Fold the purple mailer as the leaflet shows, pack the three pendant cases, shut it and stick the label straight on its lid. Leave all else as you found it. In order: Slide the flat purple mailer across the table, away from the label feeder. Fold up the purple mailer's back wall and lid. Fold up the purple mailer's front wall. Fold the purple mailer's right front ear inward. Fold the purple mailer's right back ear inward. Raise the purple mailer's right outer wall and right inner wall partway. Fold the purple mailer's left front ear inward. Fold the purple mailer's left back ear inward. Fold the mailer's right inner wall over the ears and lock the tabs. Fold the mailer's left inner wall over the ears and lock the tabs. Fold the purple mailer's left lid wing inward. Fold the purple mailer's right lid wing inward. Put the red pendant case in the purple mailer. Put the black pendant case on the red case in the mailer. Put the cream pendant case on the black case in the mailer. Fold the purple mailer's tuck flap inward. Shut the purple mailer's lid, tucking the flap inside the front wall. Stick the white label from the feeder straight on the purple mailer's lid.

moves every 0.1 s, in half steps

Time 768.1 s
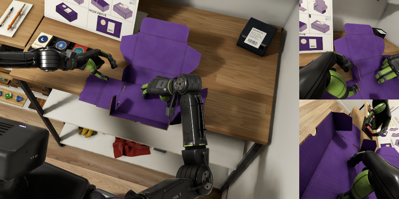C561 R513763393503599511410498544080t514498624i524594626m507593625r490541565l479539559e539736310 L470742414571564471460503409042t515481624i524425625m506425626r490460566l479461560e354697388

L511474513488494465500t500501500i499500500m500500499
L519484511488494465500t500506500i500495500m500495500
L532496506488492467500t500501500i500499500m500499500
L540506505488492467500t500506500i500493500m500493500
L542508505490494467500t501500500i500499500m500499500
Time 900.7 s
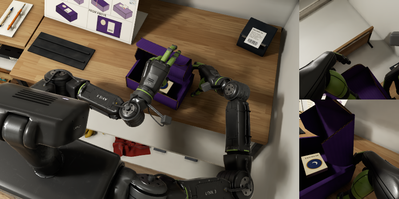C561 R546755407452586514489479597080t515499624i524594625m506594625r490540566l478539560e566733304 L525714399546549574474587458096t515512623i523403626m506395625r490460567l478461560e429730390

L498472496485506509500t500498501i501494499
L496482494490506505500t500496501i501499499m500502500
L494484494492506505500t500493502i500504500m500504500r500500498l500500499
L495484492491508507500t500496500i500502499m500505500r500500501l500500501
L495484492491508507500t500496501i500500501m500502500r499500500l500500501
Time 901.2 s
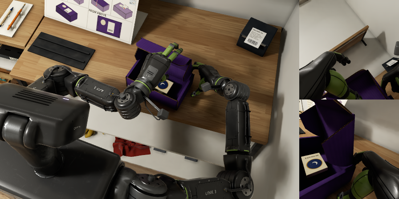C561 R546755407452586514489479597080t515499624i524594625m506594625r490540566l478539560e566733304 L525710397546560565465580452088t515504625i524403625m506400625r490460566l479461559e430726392

L494486494492506505500t500501499i500501500m500502500r500500501
L496486494490506505500t500501500
L497486492489506507500t500495501i500505500m500504500r500500498l500500498
L497484492489508507500t500496499i500502499m500505500r499500500l500501500
L498482498489508507500t500498499i500503499m500505500r500500501l500501500
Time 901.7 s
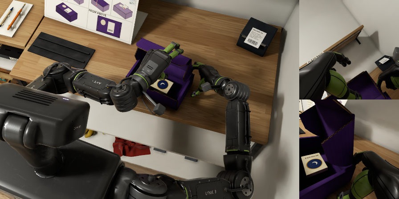C561 R546755407452586514489479597080t515499624i524594625m506594625r490540566l478539560e566733304 L525707395546569556456573447080t515500625i523407626m506405625r490460565l479461559e430724393

L500478502489508507500t500497499i500502499m500505500r500500501l500500501
L502474504489508509500t500496500i500505500m500505500
L504470506489508509500t500495500i500506500m500505500
L505470508489508509500t500495500i500506500m500505500
L505470508489508511500t500496500i500505500m500505500
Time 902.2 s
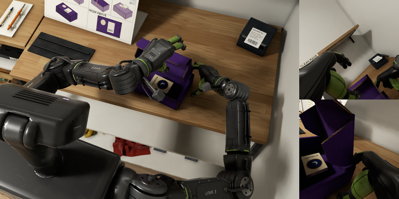C561 R546755407452586514489479597080t515499624i524594625m506594625r490540566l478539560e566733304 L526701397543578545446562443067t515495624i523414625m506412625r490460566l478461560e432718394

L505470510489508511500t500496500i500504500m500505500
L505472510489508509500t500496500i500506500m500505500e507466509
L509474515489508509500t500496500m500505500e503456512
L511478521489508509500t500496500i500505500m500505500e499450514
L514480525491508509500t500496500m500505500e499460510
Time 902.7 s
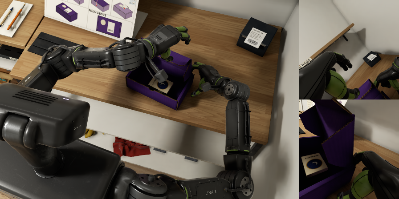C561 R546755407452586514489479597080t515499624i524594625m506594625r490540566l478539560e566733304 L529695401537586534436550442054t515489624i523421625m506420625r490460566l478461560e434708397

L514484527491508509500t500496500e508470503
L509488519494506506500t500496500
L502494506498502502500t500498500i500501500m500501500
Lt500494500i500504500m500503500r500500499l500500499
Lt500499500i501500500m500501500r500499500l501500500
